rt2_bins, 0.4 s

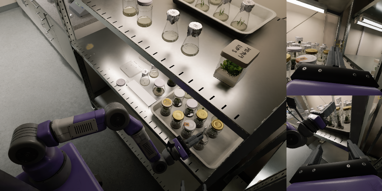R 451 -295 67, 71 64 -31, 67 -74 -1, 80. L 609 -173 139, 94 -20 29, -21 -98 0, 4. Camera 161 -309 952, 39 47 -79, 77 -64 1

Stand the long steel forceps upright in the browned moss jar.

0 128 128 128 128 128 128 38 128 128 128 128 128 128 147
